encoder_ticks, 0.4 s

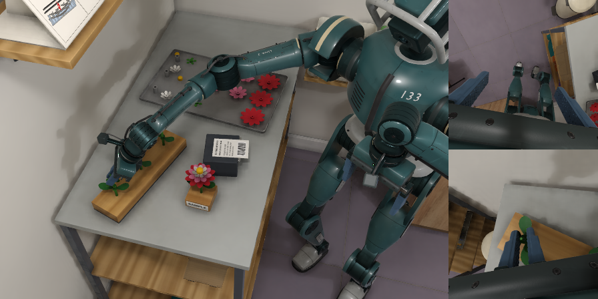R joints 76 38 -80 43 55 -58 -129, 692 -468 124, 45 -34 -82, -60 -80 0, 13. L joints 112 38 -77 104 -66 110 -108, 390 147 400, 0 0 -100, 0 -100 0, 110. Torso joints 422. Base. Camera 997 346 1197, -44 -47 -76, -73 68 0
2913,2475,1132,2535,2678,1383,581,13,3320,2484,1168,3229,1299,3302,817,110,422,0,0,2048

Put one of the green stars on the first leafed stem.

2914,2477,1132,2538,2678,1381,582,28,3320,2484,1168,3229,1299,3302,817,110,422,0,0,2048
